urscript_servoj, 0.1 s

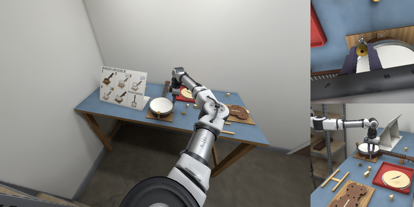R joints 37 93 -90 61 93 -92 116, 889 -80 92, -1 0 -100, -100 5 1, 22. Torso joints 665. Base. Camera 254 8 604, 75 7 -66, 9 -100 0
servoj([0.6523, 1.6232, -1.5699, 1.0587, 1.6190, -1.6062, 2.0284])
rq_move(204)
set_torso([0.665])
set_base([0.000, 0.000, 0.0000])

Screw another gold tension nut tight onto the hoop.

servoj([0.6479, 1.6232, -1.5693, 1.0500, 1.6155, -1.6090, 2.5735])
rq_move(255)
set_base([0.000, 0.000, -0.0001])
